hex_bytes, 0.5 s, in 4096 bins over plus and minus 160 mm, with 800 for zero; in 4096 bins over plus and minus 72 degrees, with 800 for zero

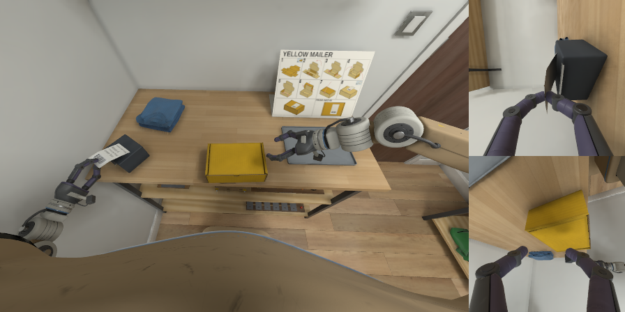R 143 457 329, -64 69 34, -46 0 -89, 62, tips 0 -40 146, 0 39 147. L -510 500 289, 22 0 98, 0 100 0, 0, tips 0 4 145, 0 -7 146. Base. Head 5 57. Camera 602, 0 84 54, 100 0 0

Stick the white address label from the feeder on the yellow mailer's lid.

8008008008008008008278008008008008008007FF6CE747800800800FFF800800800800800800800800800800800
